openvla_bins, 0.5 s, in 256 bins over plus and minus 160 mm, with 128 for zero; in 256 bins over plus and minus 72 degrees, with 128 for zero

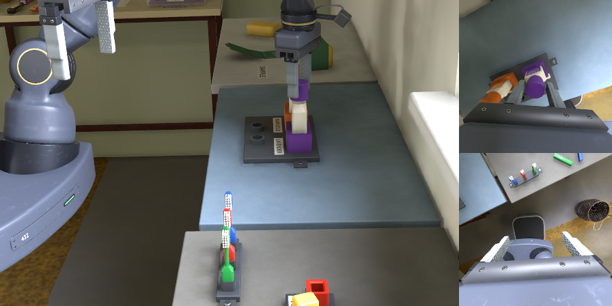R -196 -131 981, 4 91 42, -35 40 -84, 110. L 137 -130 1427, 4 91 42, -49 38 -78, 45. Camera 625, -4 -91 -42

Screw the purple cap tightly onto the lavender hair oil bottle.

128 128 128 128 128 128 255 128 128 128 124 33 84 104
